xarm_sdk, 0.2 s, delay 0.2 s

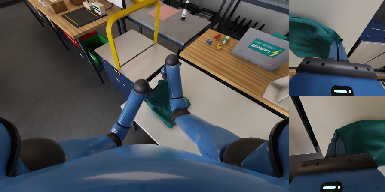R 620 -163 114, 16 -3 -99, -70 -71 -9, 6. L 472 -19 116, 27 -14 -95, 69 72 9, 7. Base. Head 0 60. Camera 97 0 777, 50 0 -87, 0 -100 0
right.set_servo_cartesian([620.4, -162.6, 113.8, -174.9, -7.7, -45.0])
right.set_gripper_position(58)
left.set_servo_cartesian([472.0, -18.6, 115.6, 174.6, 16.9, 134.5])
left.set_gripper_position(62)
base.move(0.0, 0.0, 0.0)
head.move(0.1, 59.9)

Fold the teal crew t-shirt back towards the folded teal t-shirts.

right.set_servo_cartesian([620.9, -162.6, 158.2, -174.8, -7.8, -45.0])
right.set_gripper_position(38)
left.set_servo_cartesian([472.0, -18.2, 159.5, 174.5, 16.9, 134.5])
left.set_gripper_position(52)
base.move(0.1, 0.1, 0.0)
